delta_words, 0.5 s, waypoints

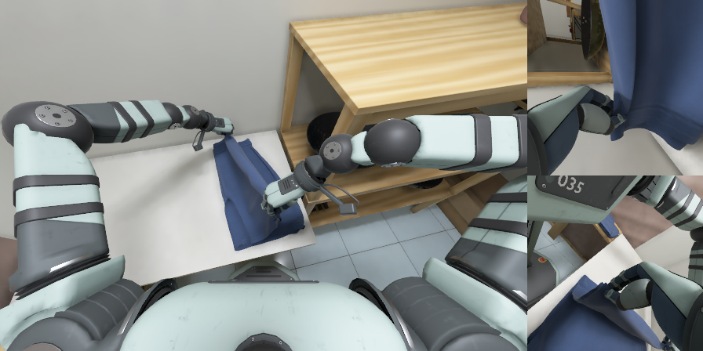R 35 410 161, -4 100 -2, -97 -5 -22, 0, tips 15 37 102, 18 50 106, 5 49 105, -11 45 103. L -157 514 533, -16 85 50, -97 -4 -24, 0, tips 15 -37 103, 17 -51 106, 3 -48 105, -11 -42 102. Base. Head 0 57. Camera 626, 0 84 54, 100 0 0

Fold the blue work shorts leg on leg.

R right 50 down 51 away 12 tipaway 6 tipleft 5t505533477i498474487m499487494r501497499 L right 22 down 24 away 8 tipnear 3 ccw 2 tipleft 3t505466476i499528486m501512493r500500500 B500500500 E501500
